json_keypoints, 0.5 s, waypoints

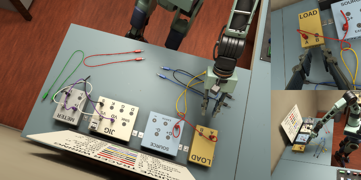R 428 463 938, 45 29 -85, 39 -91 -11, 26. Base. Camera 729 342 1772, -23 -18 -95, -58 81 -1
{"arm": {"points": [374.5, 428.2, 1039.5, 419.2, 484.1, 940.5, 437.3, 442.1, 935.6]}, "base": [0.0, 0.0, 0.000]}

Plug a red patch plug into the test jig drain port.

{"arm": {"points": [400.8, 306.3, 1054.9, 409.4, 361.1, 946.0, 408.7, 316.9, 933.4]}}
